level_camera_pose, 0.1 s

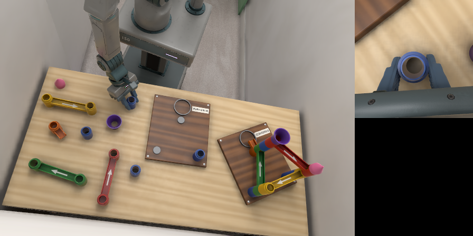R -15 986 446, 35 89 -29, -63 -1 -78, 37. Base. Camera 1769, 16 92 37, 99 -17 0
R496746361535589471437499422037 B500500500

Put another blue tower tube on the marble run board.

R497745361535589470436499423031
